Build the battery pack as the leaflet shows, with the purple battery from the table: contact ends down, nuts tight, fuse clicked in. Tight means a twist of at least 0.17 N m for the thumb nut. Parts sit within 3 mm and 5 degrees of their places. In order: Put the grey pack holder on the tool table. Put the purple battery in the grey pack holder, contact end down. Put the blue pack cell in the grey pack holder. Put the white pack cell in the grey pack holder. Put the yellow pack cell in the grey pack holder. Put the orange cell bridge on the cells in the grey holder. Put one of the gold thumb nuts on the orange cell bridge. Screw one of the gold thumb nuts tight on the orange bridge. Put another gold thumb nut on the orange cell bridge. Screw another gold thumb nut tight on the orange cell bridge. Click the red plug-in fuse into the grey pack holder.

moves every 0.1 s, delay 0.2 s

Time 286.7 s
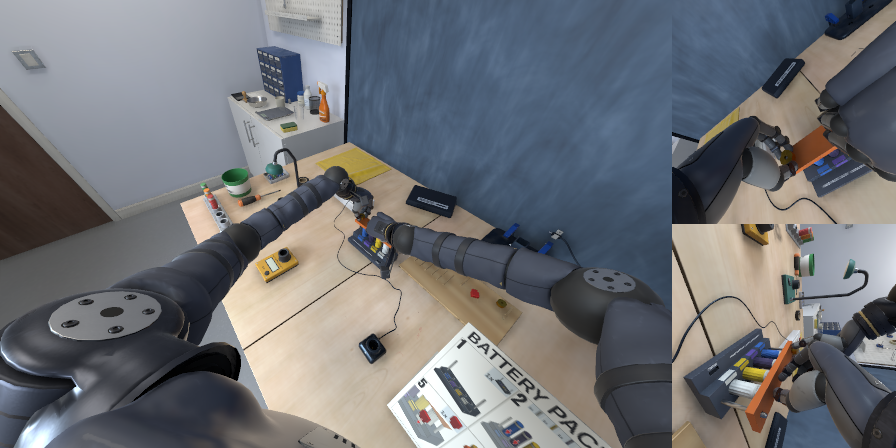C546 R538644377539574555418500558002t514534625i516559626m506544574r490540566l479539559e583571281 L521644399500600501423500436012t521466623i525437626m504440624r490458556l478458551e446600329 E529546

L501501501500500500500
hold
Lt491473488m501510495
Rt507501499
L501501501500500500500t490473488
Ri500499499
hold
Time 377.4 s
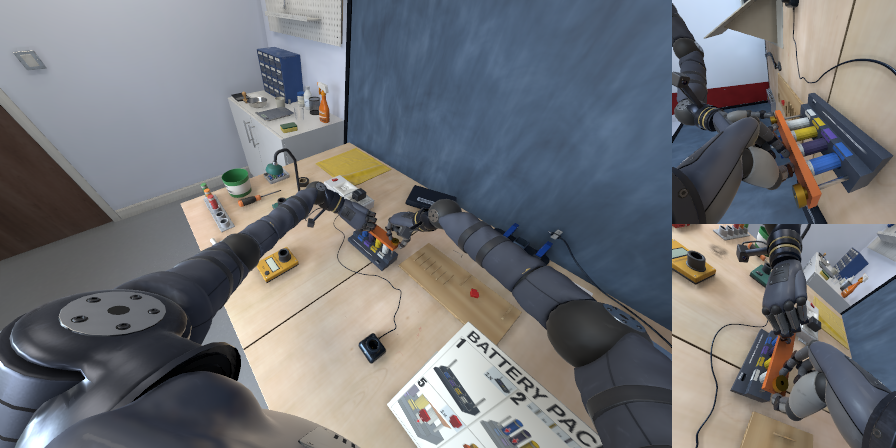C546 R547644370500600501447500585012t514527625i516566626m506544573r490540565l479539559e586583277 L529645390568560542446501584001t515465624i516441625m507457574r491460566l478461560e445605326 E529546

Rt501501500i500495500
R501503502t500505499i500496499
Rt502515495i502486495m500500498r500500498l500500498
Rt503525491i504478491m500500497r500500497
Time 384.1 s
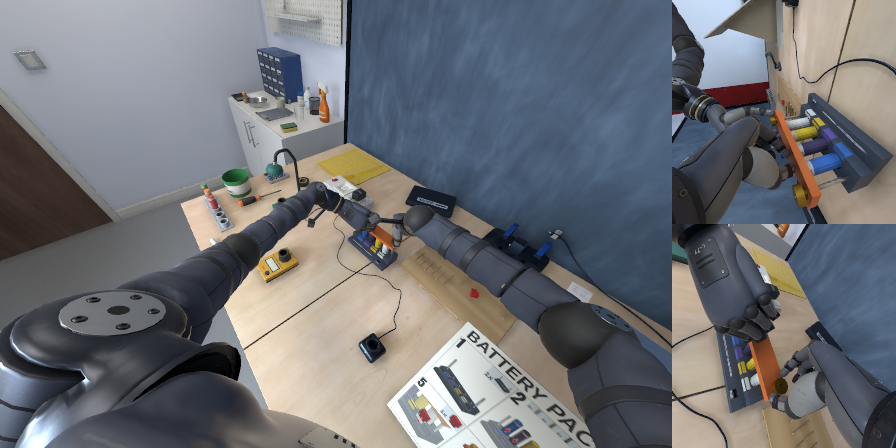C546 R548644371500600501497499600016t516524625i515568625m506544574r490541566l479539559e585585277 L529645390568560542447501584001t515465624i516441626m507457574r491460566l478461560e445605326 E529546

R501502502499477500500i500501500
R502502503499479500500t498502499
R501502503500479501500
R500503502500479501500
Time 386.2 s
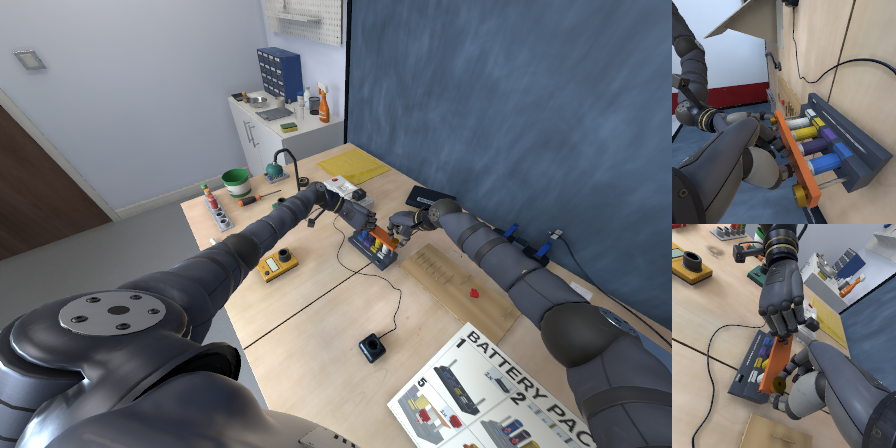C546 R548644371499600501448499585012t515525624i515561626m506544574r490541566l479539559e585585276 L529645390568560542447501585001t515465624i516441626m507457574r491460566l478461560e445605326 E529546

Rt503527491i505474488m500500497r500500497l501500497
R500503502m500500497r500500497
R499504501499499500500m500500497r500500497l501501498
R502504502t505526491m500500497r500500497l500500498
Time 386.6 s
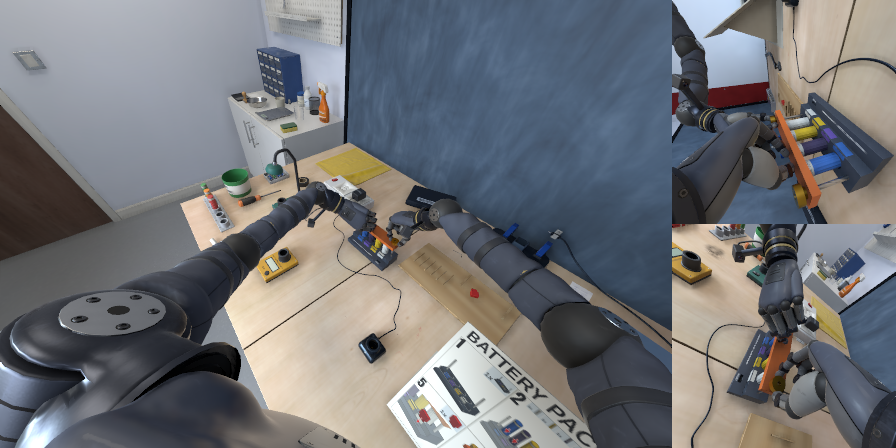C546 R547644371499600501448499585008t512528624i517559625m506544570r490540562l479539556e585585277 L529645390568560542446501584001t515465624i516441625m507457574r491460566l478461560e445605326 E529546

Rm500500497r500500497l500500498
R502503502
Rm500500497r500501497l500501498 Li501499501
R502504502
Rm500500497
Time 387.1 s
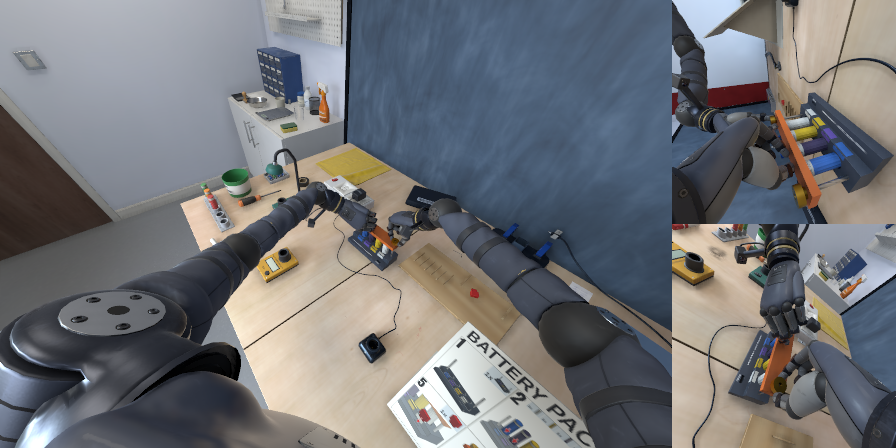C546 R547644371499600501447499585009t512528624i516559625m507544567r490540559l479539553e585585277 L529645390568560543446501584001t515465624i516441625m507457574r491460566l478461560e446605326 E529546

Rm500501498r500501499l500501499
hold
hold
Rr500501499l500501499 Li501499501
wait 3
R501504502499503500500
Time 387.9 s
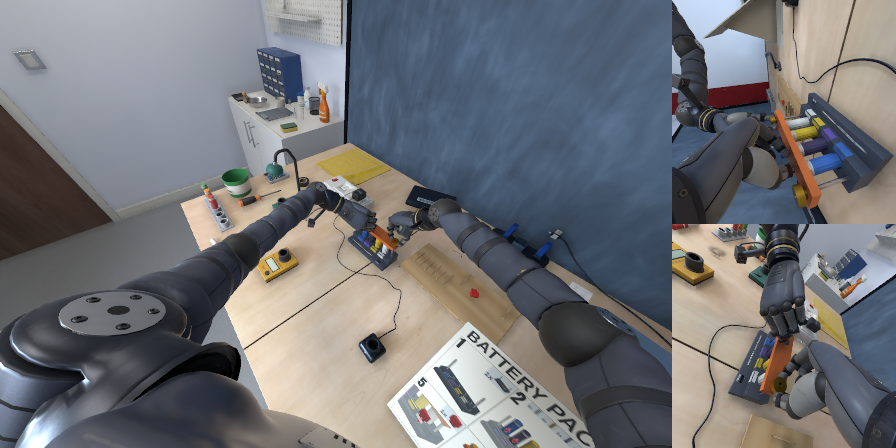C546 R547644371499600501447499585009t512528624i516559625m507545563r490543556l478542551e585585277 L529645390568560542447501584001t515465624i516441626m507457574r491460566l478461560e446605326 E529546

R501504502499507500500
R502504502500510500500
R502503502500511500500
R501503502500511500500
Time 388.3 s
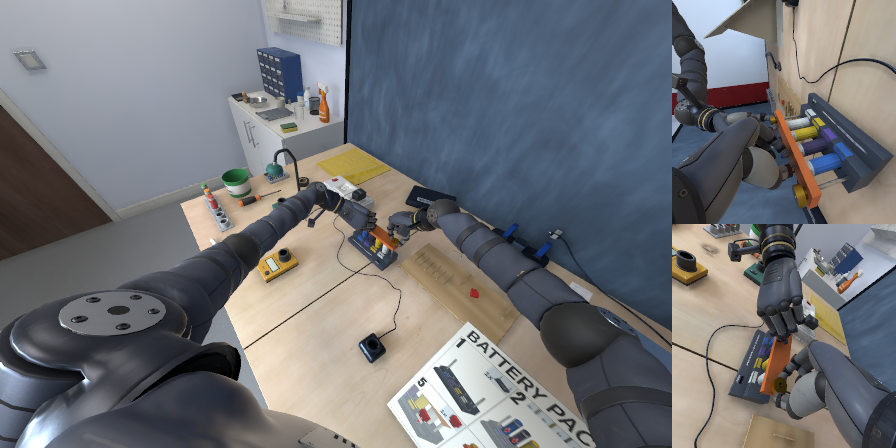C546 R548644371499600501457499590008t511528624i516559625m507545563r490543556l478542551e586585276 L529645390568560542447501584001t515465624i516442626m507457574r491460566l478461560e445605326 E529546

R500504502499511500500
R500504502499511500500 Li501498501
R499504502500511500500
R500503502500511500500
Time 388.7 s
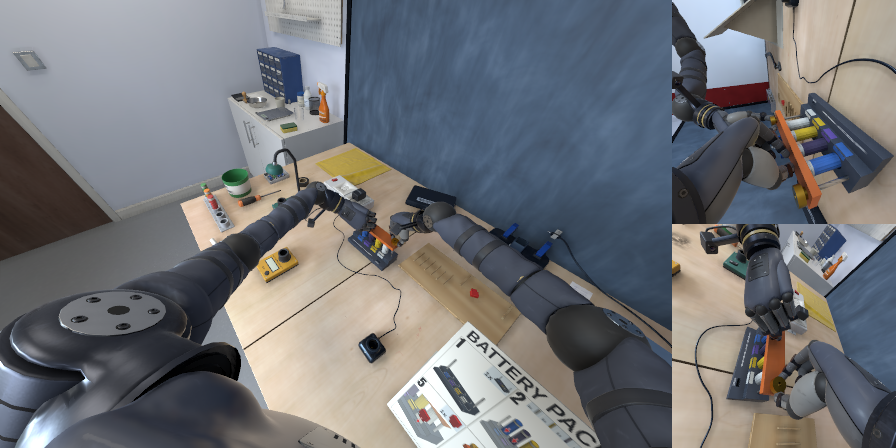C546 R548644371499600501470499595007t510529623i516558624m507545563r490543556l478542551e587585276 L529645390568560542447501584001t515465624i516442626m507457574r491460566l478461560e445605326 E529546

R500503502499511500500t509525491i504477490
R500504502499511500500
R499504501500511500500 Li501497500
R499504501500511500500t511525491 Li502497500
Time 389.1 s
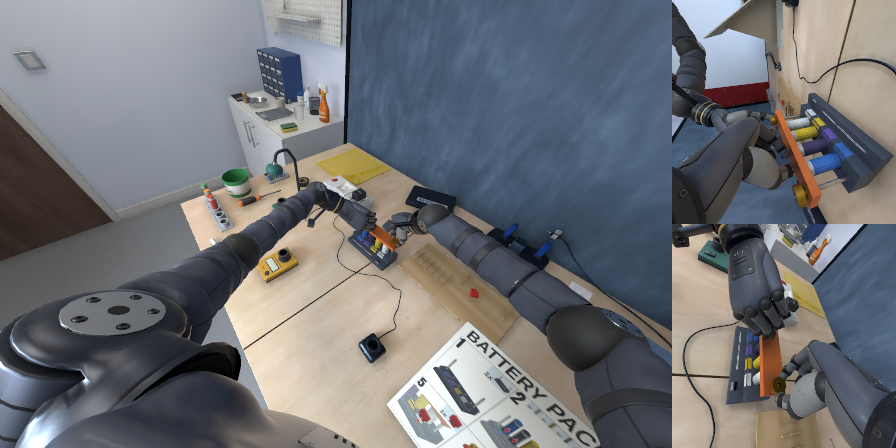C546 R548644371499600501486499599006t509529623i518557625m507545563r490543556l478542551e587585276 L529645390568560542447501585001t515465624i516442626m507457574r491460566l478461560e445605326 E529546

R500504501499511500500
R500504501499511500500
R499504502499511500500
R499504501499511500500t514524491
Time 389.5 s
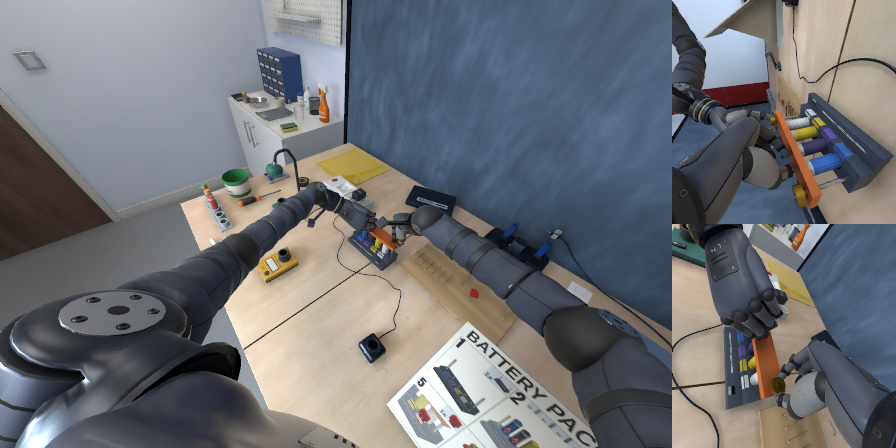C546 R549644371500600502502498600006t508530623i519557625m507545563r490543556l478542551e586586276 L529645390568560542446501584001t515465624i516441625m507457574r491460566l478461560e445605326 E529546

R500503501499511500500
R500504501499511500500
R499504502499511500500
R499504502499511500500t515525491
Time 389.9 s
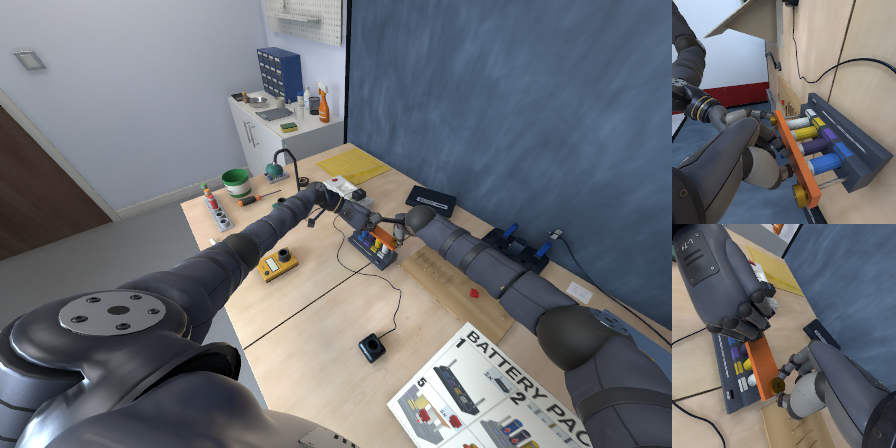C546 R549644371500600501518499598005t508530623i519556625m507545563r490543556l478542551e584586277 L529645390568560542447501584001t515465624i516441625m507457574r491460566l478461560e445605326 E529546

R499504501499511500500
R499503501500512500500t516525491
R499504502500512500500
R499504502499509500500t517525491
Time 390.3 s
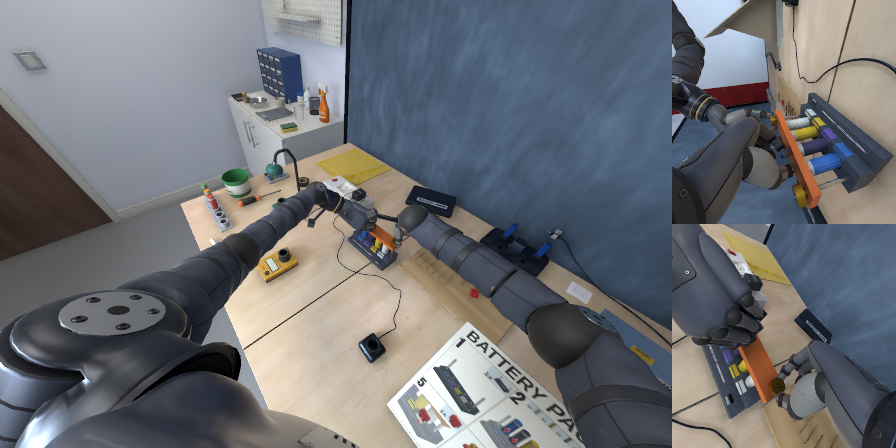C546 R549644371500600502536498593005t508530623i519556624m507545563r490543556l478542551e581587277 L529645390568560542447501584001t515465624i516441625m507457574r491460566l478461560e445604326 E529546

R499504502499505500500 Li501498501
L499515500i501498502
Rt518526490
hold
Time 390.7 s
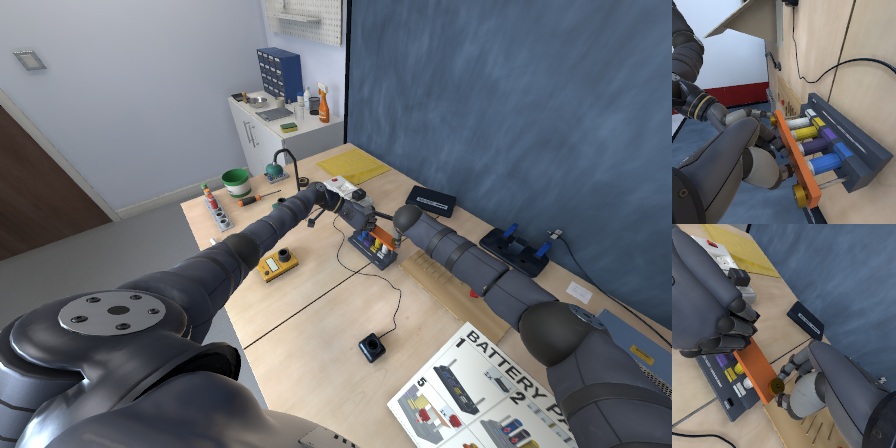C546 R549644371500600502541498591006t509529623i519556624m507545563r490543556l478542551e579587278 L529645390568560542447501584001t515465624i516441625m507457574r491460566l478461560e445605326 E529546

Rt511515496i500488495e490518495
Rt500502500i500499500e480534489
Rt499499500i500501500e475534489
Rt500498500i500502500 L499515500i501496500
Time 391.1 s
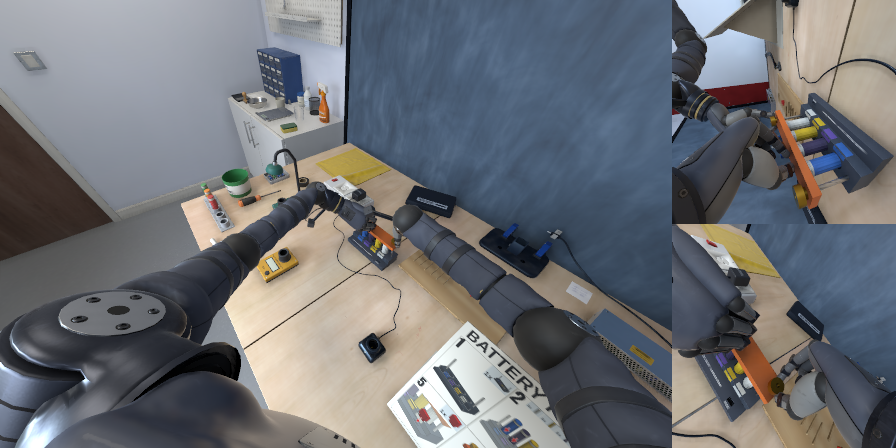C546 R549644371500600501541499591007t509528623i518556625m507545563r490543556l478542551e575594276 L529645390568560542447501585001t515465624i516442626m507457574r491460566l478461560e445605326 E529546

R501503503t501498499i500504500
Rt504496500i500508500m500499502r500499502l500499501
Rt506497501i498508501m500499506r500499504l500498504
Rt507499501i497507501l501497504
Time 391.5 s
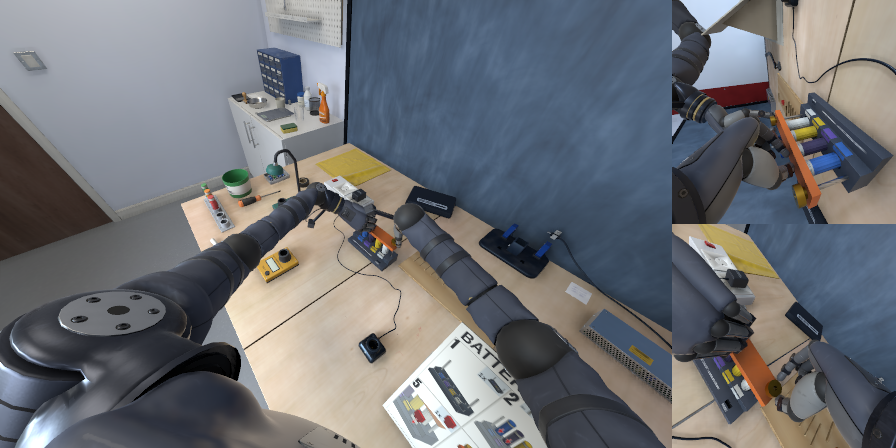C546 R551643372501600502542498591015t509523623i518562625m507544564r490542557l478541551e574596276 L529646390568559543446501584001t515465624i516441625m507457574r491460566l478461560e446605327 E529546

Rt508500501m500500506r500499506l501499505
R501503503t507501501m499500505
Rt507502501i499501500m500500502r500499505l500500503
R500504503500500500500t507503500m500500502r500500502l501499502e503495502 Li501498501
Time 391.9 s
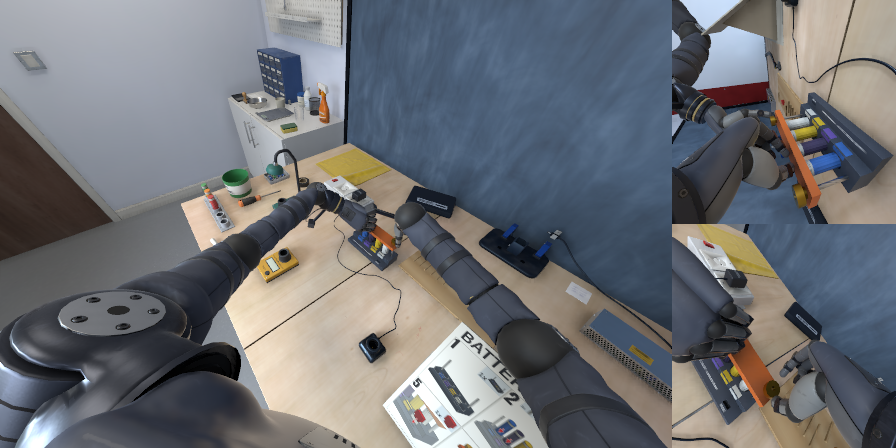C546 R551643372501600502542498591020t513520625i516567625m506544572r490541563l478540557e574596276 L529645390568559543446501584001t515465624i516441625m507457574r491460566l478461560e446605327 E529546

Rt507505500m500500502r500500502l500500502e505493502
hold
Rt507506499l500500501
hold
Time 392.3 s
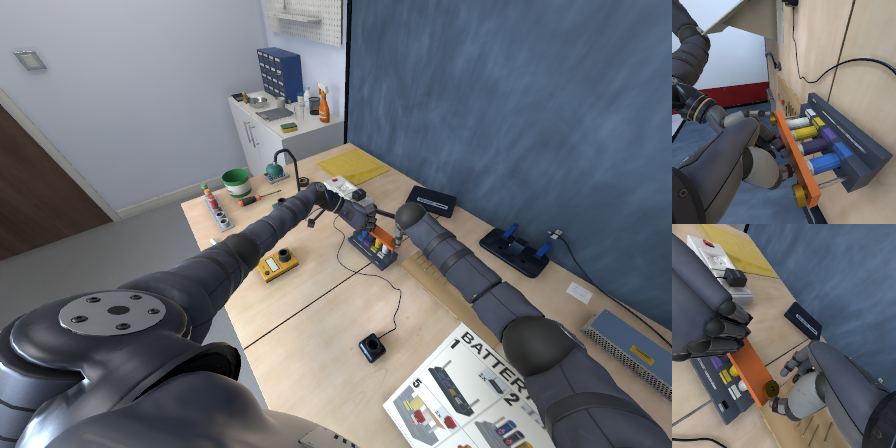C546 R551643372501600502542498591020t515521625i515568625m506544574r490541566l478539559e575594276 L529645390568560543446501584001t515465624i516441625m507457574r491460566l478461560e445605326 E529546

Rt506507499
R500502502
Rt506508499e504494502
Re508485506
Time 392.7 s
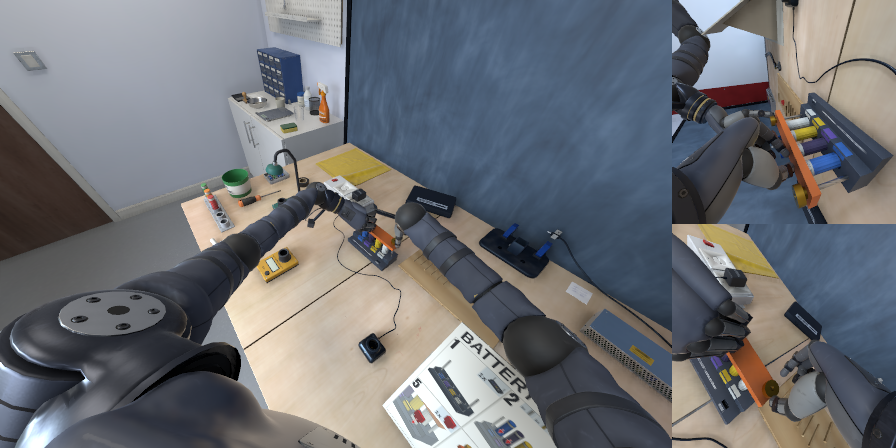C546 R551643371501600502542498591019t516522625i515568625m506544574r490541566l479539560e576594276 L529645390568560543446501584001t515465624i516441625m507457574r491460566l478461560e445605326 E529546

Rt505507499e510478508
Re508477509
Rt504508499e507474509
Re505473509
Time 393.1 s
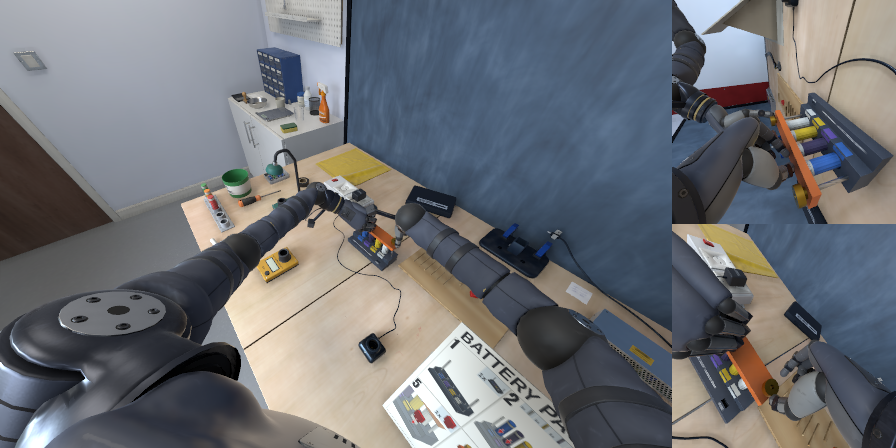C546 R551643371501600502541498591018t516522625i515568625m506544574r490540566l479539560e580587278 L529646390568560543446501584001t515465624i516441625m507457574r491460566l478461560e445605326 E529546

Re502474509 Li501498501
Rt504508498e500475508
Re497474509
Re496475507
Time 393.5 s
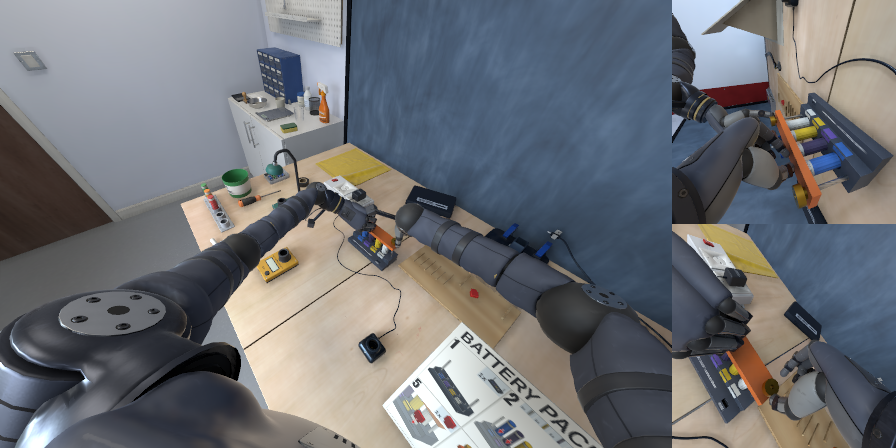C546 R551643371501600502541498591017t516523625i515568625m506544574r490540566l479539560e582576282 L529645390568560543446501584001t515465624i516441626m507457574r491460566l478461560e445605326 E529546

Re492475509
Rt504508499e491478508
hold
hold
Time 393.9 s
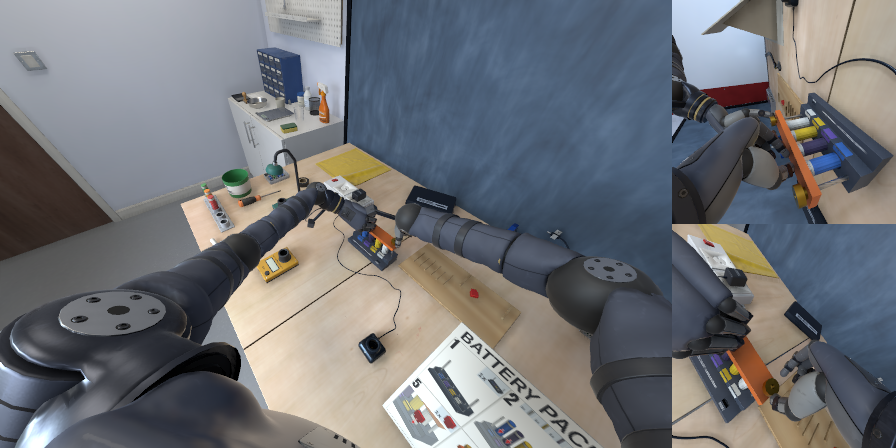C546 R551643371501600502541498591017t515523624i515568625m506544574r490540566l479539560e579565285 L529645390568560543446501584001t515465624i516441626m507457574r491460566l478461560e445605326 E529546

hold
Rt499500500i500501500m500500501
Rt499494501i501509501m499501506
Rt500482502i503521502m499508528
R500502503t501472500i506529500m498534546
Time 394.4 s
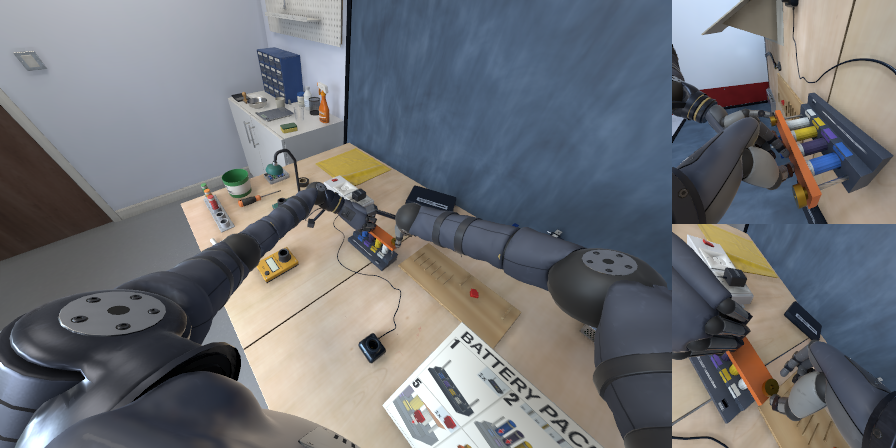C546 R551643372501600502542498591021t514521625i515571626m506544576r490540566l479539560e579565285 L529645390568560542447501584001t515465624i516441626m507457574r491460566l478461560e445605326 E529546

Rt501474498i505524498m501556541 Li502499501
R501502502t500483497m501553521
Rt500492498i503508498m501527503
Rm501511499
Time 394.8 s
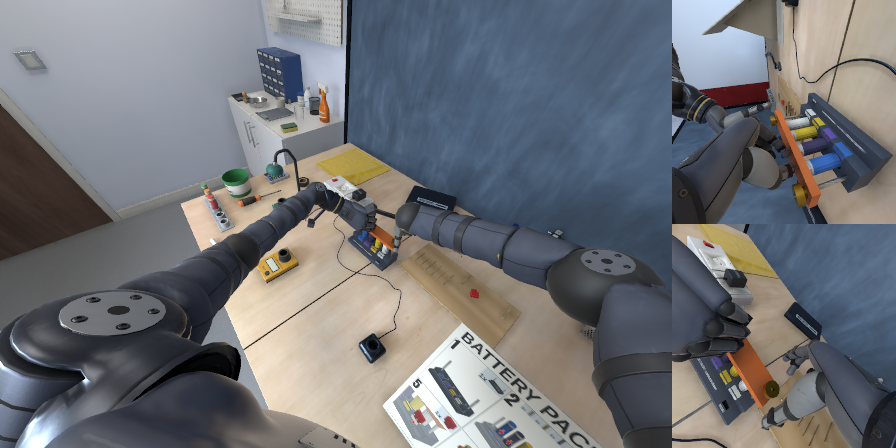C546 R551643372501600502542498591092t515491624i521601625m506595626r490540566l479539560e579565285 L529645390568560542447501585001t515465624i516441626m507457574r491460566l478461560e445605326 E529546

hold
R500502502499497500500t500506501i501491501m500493500 Li502498500
R499502501499491500500t500511501i500488501m500488500
R498502500499486500500t500515501i500487500m500488500e513507494
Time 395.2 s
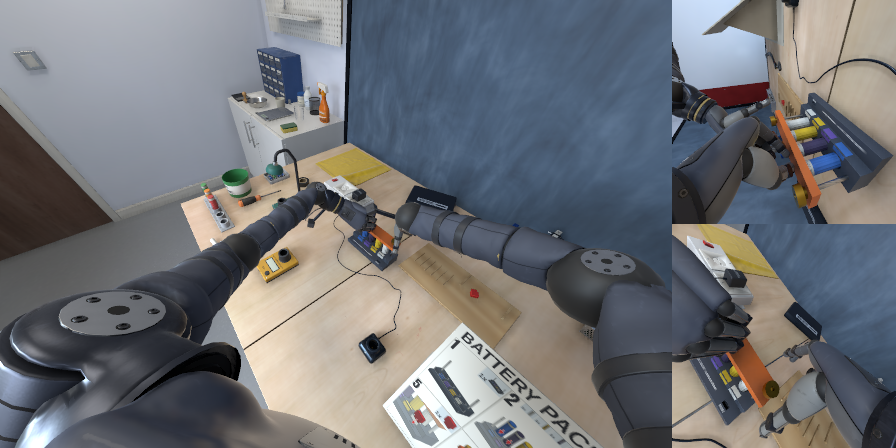C546 R551643372501600501540498592096t515490624i523603625m507603625r490540566l479539560e579565284 L529645390568560542447501585001t515465624i516441626m507457574r491460566l478461560e445605326 E529546

R497502500499483500500t500512500i500489500m500488500e515512492
R497503499499483501500t500512500i500488500m500488500
R494503498500483501500t500513500i500488500m500488500
R492502497500484500500t500512500i500488500m500488500
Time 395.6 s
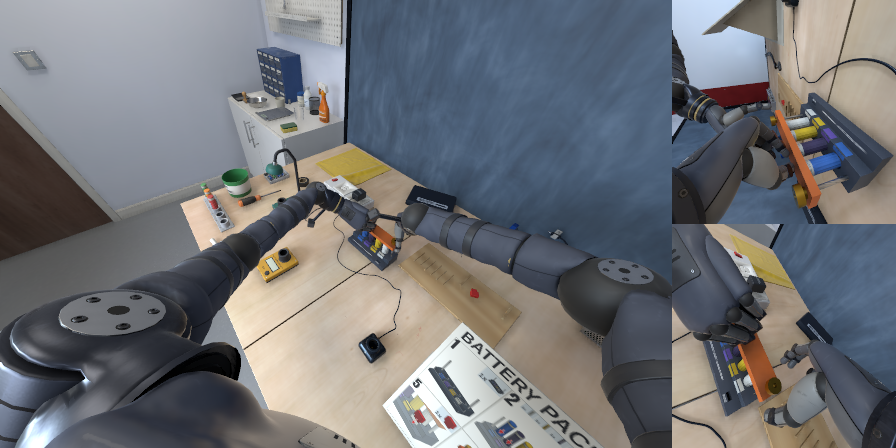C546 R549643371501600500518499598064t515506624i523586625m506586625r490540566l479539560e584568282 L529645390568560542447501585001t515465624i516441625m507457574r491460566l478461560e445605326 E529546

R496502499499484500500t500511500i500490500m500489500 Li502499501
R499502502499483501500t500508500i500495500m500495500
R501502502499483501500t500502500i500497500m500496500
R501501502499486501500t500499500i500499500m500499500
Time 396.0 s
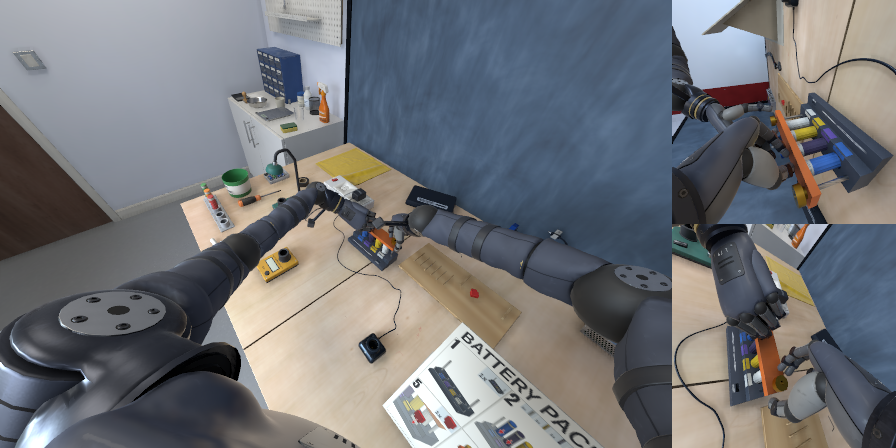C546 R547643370501600500493500600037t515520625i523573625m506573625r490540566l479539560e588568280 L529645390568560542447501585001t515465624i516441626m507457574r491460566l478461560e446605326 E529546

Rt500504499i500496499m500496499r500500499l500500499
R500502502500498500500t500501500i500499500m500499500r499500500l501500500
Rt500505499i500498499m500498499r500500499l500500499
Rt500499500i500501500m500501500r500500501l500500501
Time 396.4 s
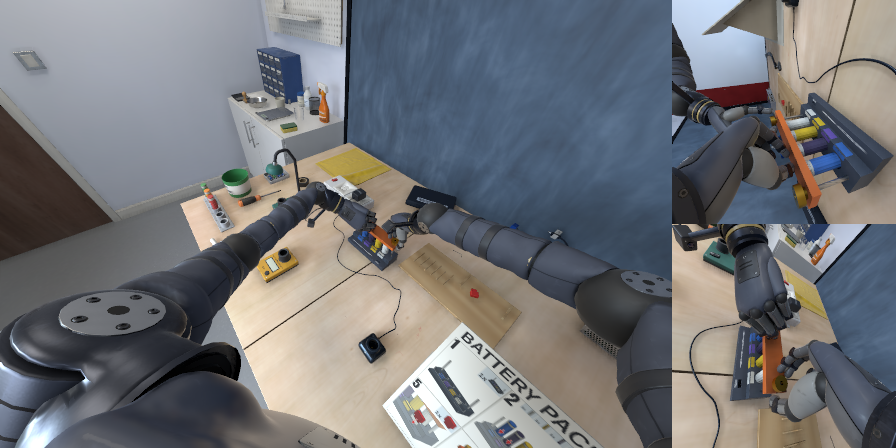C546 R547643370500600500480500598032t515523624i523570625m506570625r490540566l479539559e588569280 L529645390568560542447501585001t515465624i516441626m507457574r491460566l478461560e445605326 E529546

R501502502t500504500i500496500m500496500
Ri500498501
Ri500497500
Rt500504500i500496500m500496500
Ri500495500m500496500
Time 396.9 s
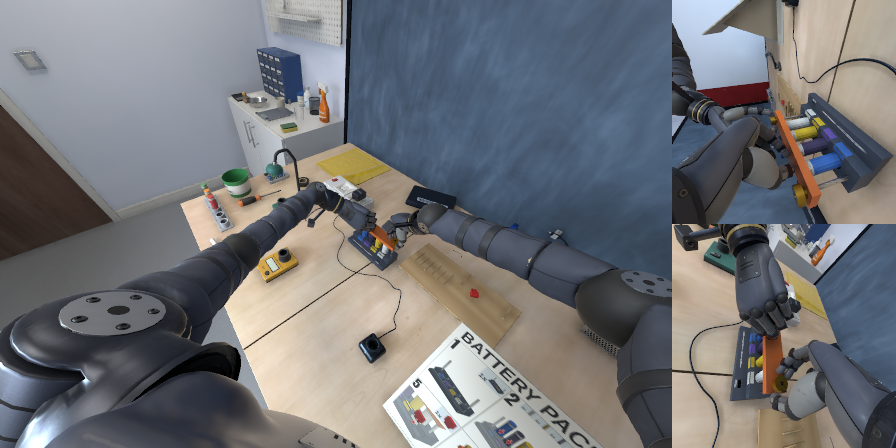C546 R547643370500600500480500598026t515526624i523568625m506567625r490540566l478539560e589569280 L529645390568560542447501585001t515465624i516441626m507457574r491460566l478461560e445605326 E529546

Rt500503500m500496500
Rt500504500m500501500 Li502499500
Rt500508498i500496499m500497499r500500499l500500499
Rt502520493i499490496m499491496r500500497l501500497
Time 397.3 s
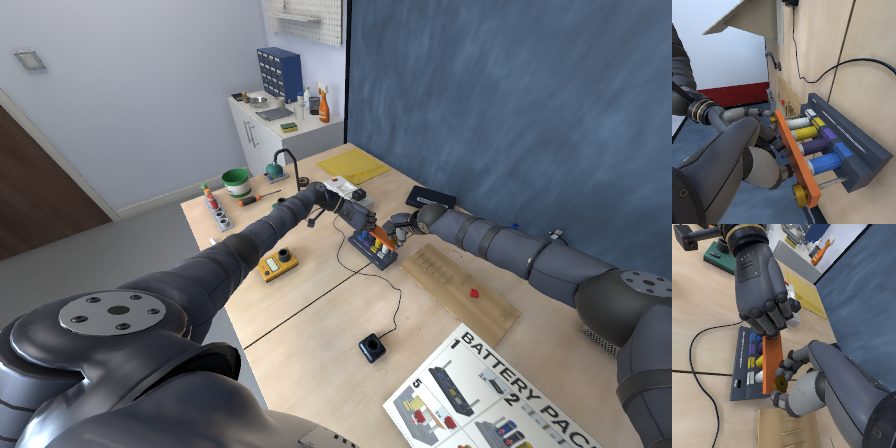C546 R547643370500600500480500598019t515529624i524564626m506564625r490540566l478539560e589569280 L529645390568560542447501585001t515465624i516441625m507457574r491460566l478461560e445605326 E529546

Rt503530487i498485494m499485493
R500502502499503500500i497485495r500500497l501501497
R500502502499510500500t504529488i497484495m500486494r500500497l501500497
R501502502500516500500r500500497l501500498
R501502502500518500500i498484494r500500497l500500498
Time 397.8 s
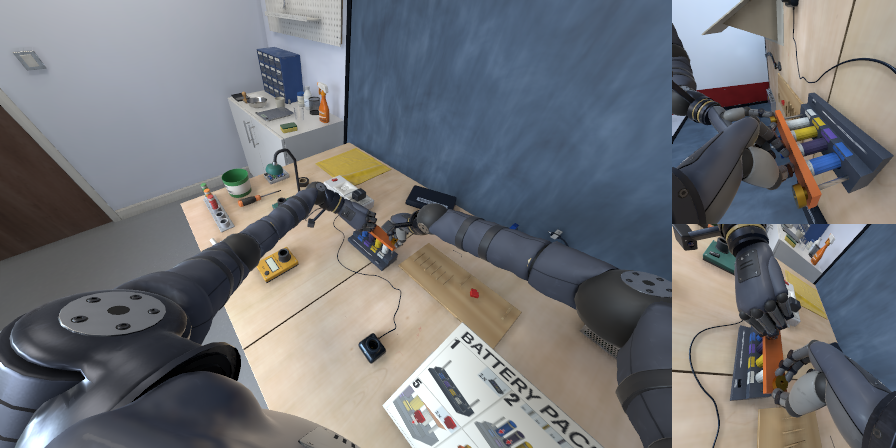C546 R547643369500600499484501599015t514532623i524563625m506562624r490540563l479539556e588569280 L529645390568560542447501585001t515465624i516441625m507457574r491460566l478461560e445605326 E529546

R501502502500519500500 Li502500501
R501502502500519500500t509529487m498485493r500500497l500500498
R501502502500516500500
Rt511529488i497487495m498483493r500501498l500501498
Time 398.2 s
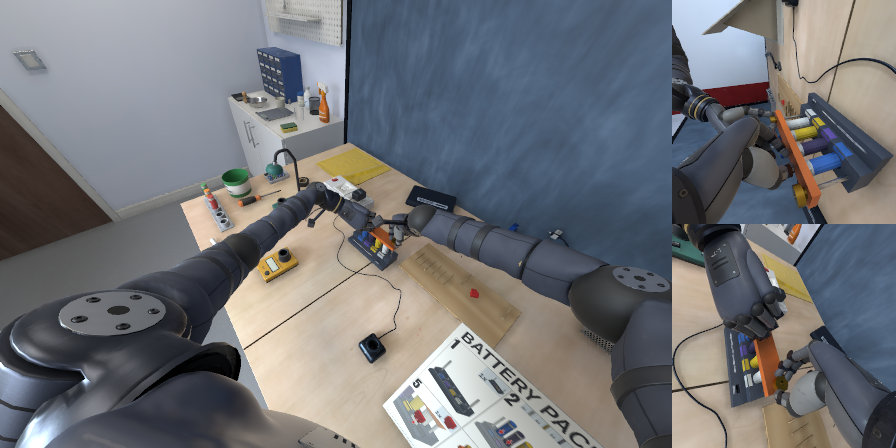C546 R547643369500600500514500599015t511532623i525561625m507564625r490540559l479539553e585569281 L529645390568560542447501585001t515465624i516441626m507457574r491460566l478461560e446605326 E529546

hold
R503501502499501500500
Rt506528488r499501499l500501499
hold
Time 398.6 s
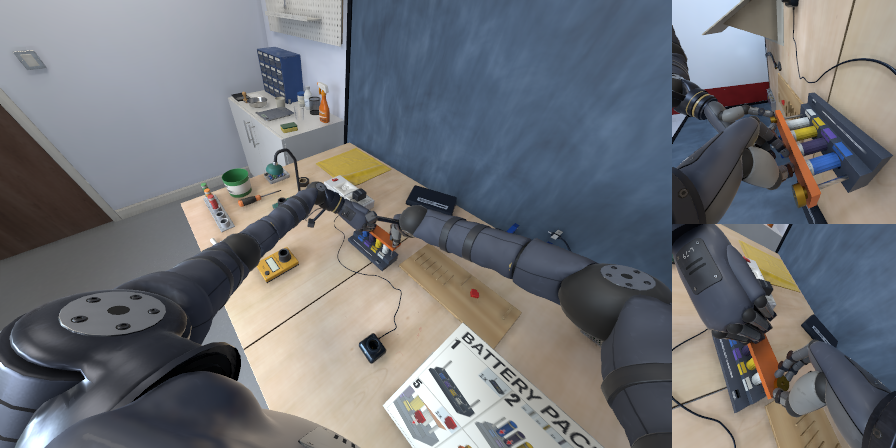C546 R547643370500600500521500598014t515532624i524560624m505563625r491541557l479540552e584569282 L529645390568560542447501585001t515465624i516441626m507457574r491460566l478461560e446605326 E529546

R503502502500503500500
R503502502500510500500r500501499l500501500e496508500
R503502502499516499500e491514500
R503502502499518499500e488515501
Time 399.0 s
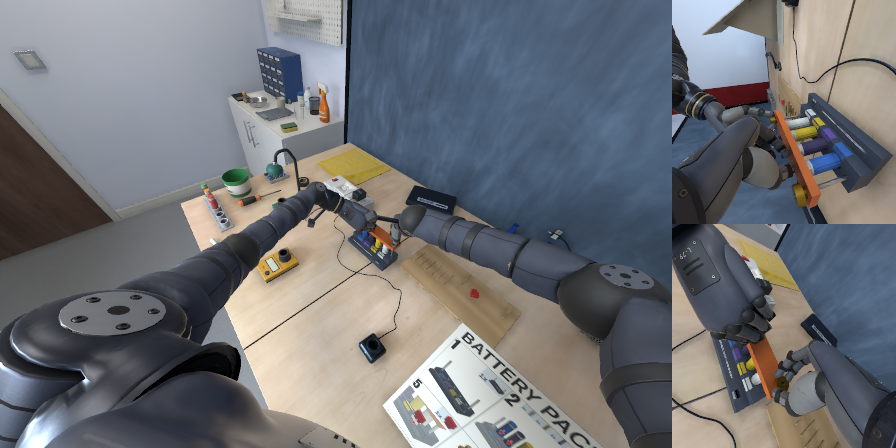C546 R547643370499600500525500597014t516532624i524560624m505563625r490542557l478541551e583570282 L529645390568560542447501585001t515465624i516441626m507457574r491460566l478461560e446605326 E529546

R503502501499516500500 Li502501500
R503502501500510500500
hold
hold
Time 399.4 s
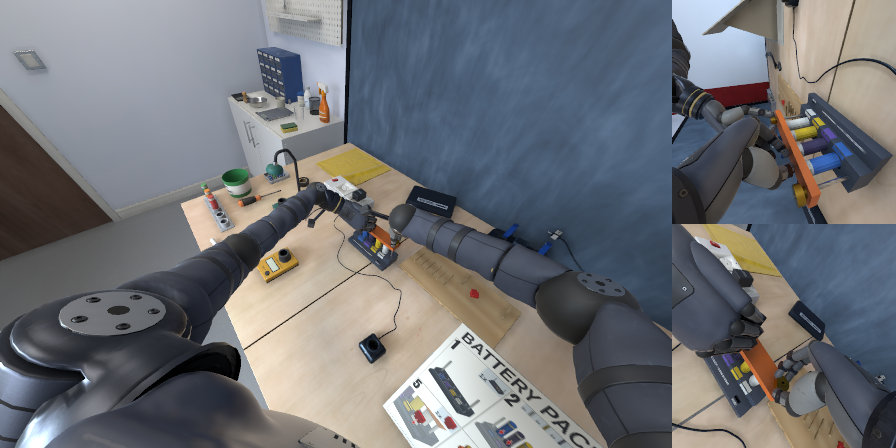C546 R547644370500600500546500589014t515532624i524560624m505563625r490542556l478542551e579574282 L529645389568560542447501585001t515465624i516441626m507457574r491460566l478461560e446605326 E529546

R501502502500500500500
hold
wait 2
R501502502
Rm501483492r500501500
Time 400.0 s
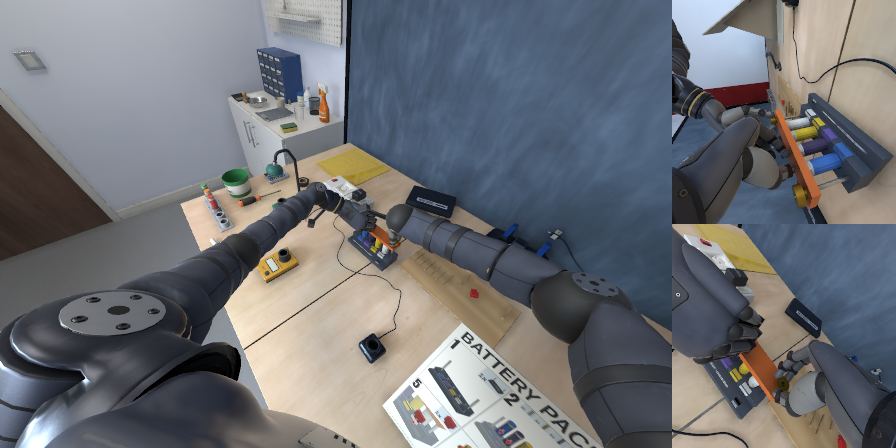C546 R547644370500600501547499588014t515532624i524559624m505563625r490542556l478542551e579575283 L529645390568560542447501585001t515465624i516441626m507457574r491460566l478461560e446605326 E529546

hold
Li502500500
hold
Rt505524490i497490496m498485493
Rt502511497i499496499m499494498
Rt500499500i500501500m500501500
Rt500498500i501502500m501502500
Rt501497500i500503500m501503500
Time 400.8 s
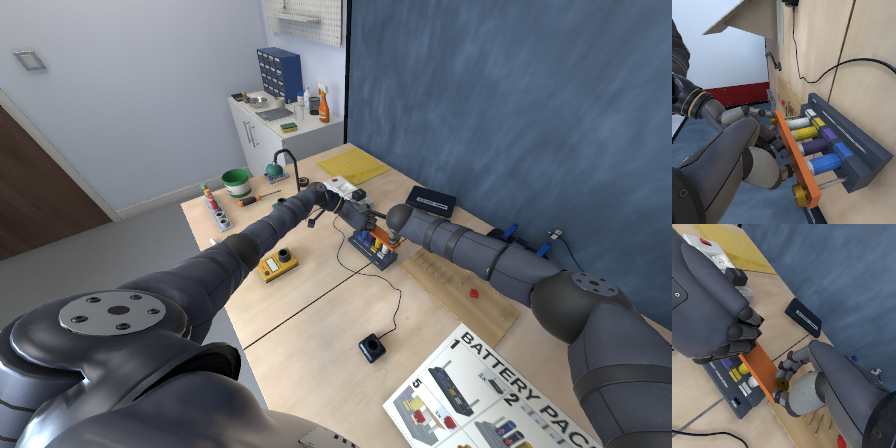C546 R547644370500600501547499588015t515531624i524560625m507564625r490543556l478542551e579575283 L529645390568560542447501585001t515465624i516441625m507457574r491460566l478461560e446605326 E529546

Rt501497500i500504500m500503500
Rt500495500i500506500m500505500r500498503l501498502
Rm499502500r500499503l500499503
Ri499503501m499501500r500498506l501498505
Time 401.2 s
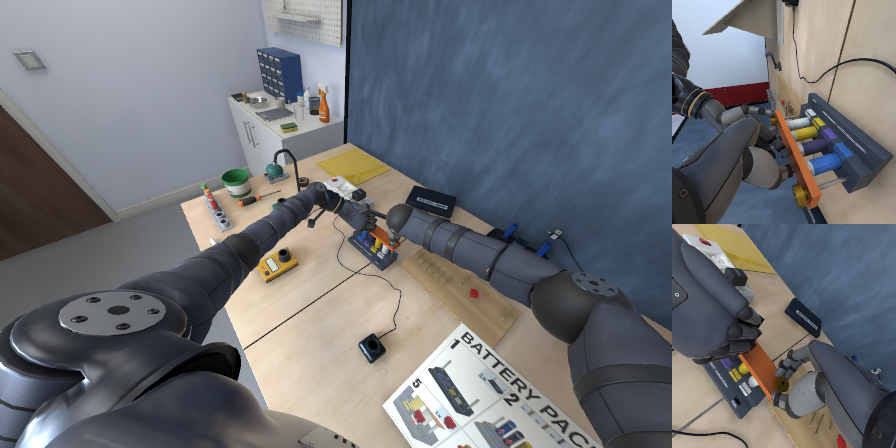C546 R547644370500600501547499588025t515527624i525565625m507569625r490543557l478542551e579575283 L529645390568560542447501585001t515465624i516441625m507457574r491460566l478461560e446605326 E529546

Ri499502501l500499504
R500501502500498500500t500500501r500500504
R501502502499485500500r500500502l500500502e512506494
R503502501498467500500r500500502
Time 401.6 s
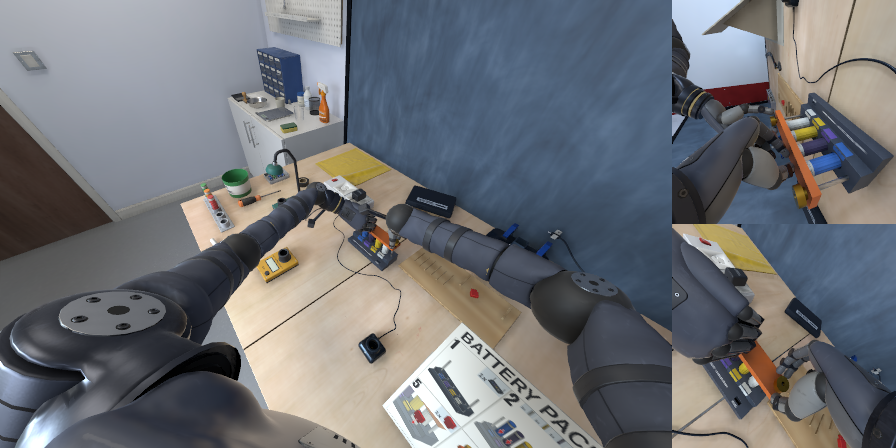C546 R546644370500600501547499588030t515524624i524569626m507570625r490541563l478540556e579575283 L529645390568560542447501585001t515465624i516441625m507457574r491460566l478461560e446605326 E529546

R504502501499459500500r500500502l500500502
R503501501500459501500r500500502
R501502502500468501500r500499501
R501502503500484501500l501500501
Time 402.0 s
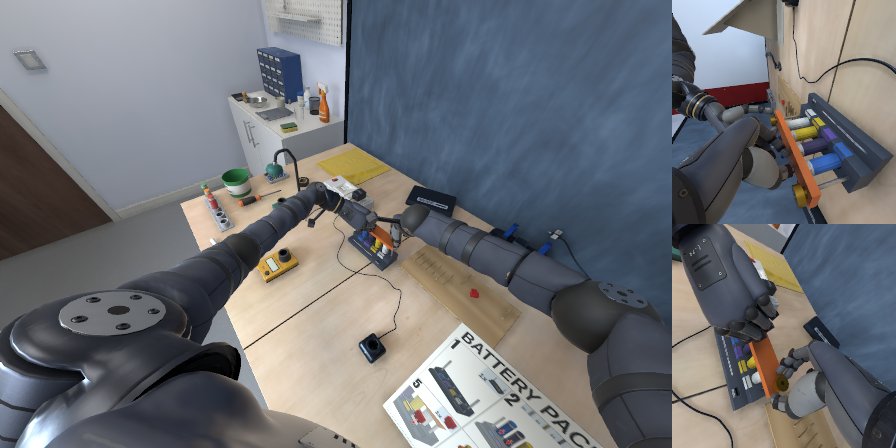C546 R547643370501600499502501600029t515525625i524569626m506570625r490541565l478540558e588576278 L529645390568560542447501585001t515465624i516442625m507457574r491460566l478461560e445605326 E529546

L498515500
hold
hold
R500501502500500500500 Li502500501
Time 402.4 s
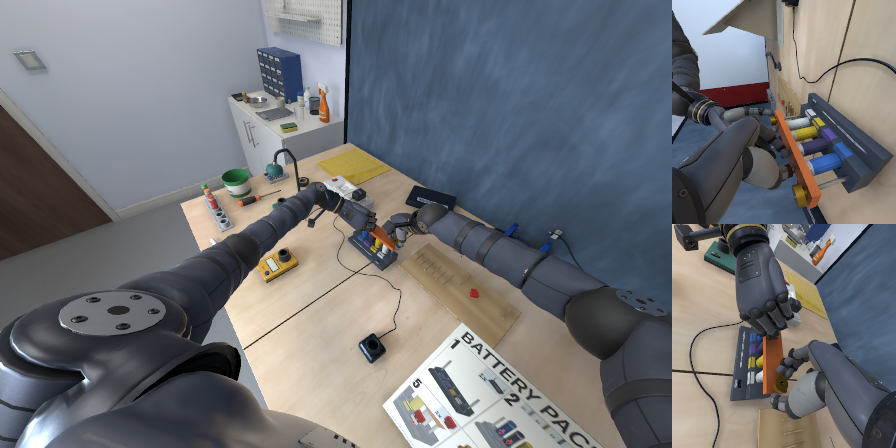C546 R547644370500600500480500598029t515525625i524569626m506570625r490540566l479540560e589576278 L529645390568560542447501585001t515465624i516441625m507457574r491460566l478461560e445605326 E529546

hold
Re500491502
Re499482505
R501502502e499479505
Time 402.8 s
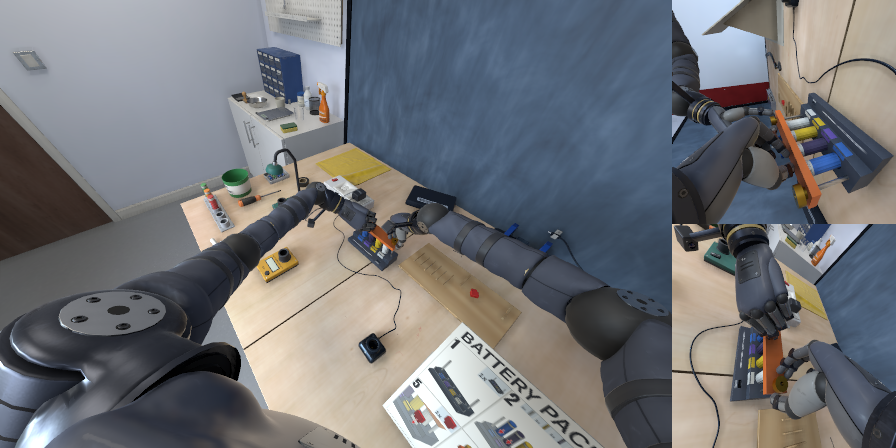C546 R547644370500600500480500598029t515525625i524569626m506570625r490540566l479540560e589575278 L529645390568560542447501585001t515465624i516441626m507457574r491460566l478461560e445605326 E529546

Re497480506
Re496479505
Re494480506 Li502499500
hold
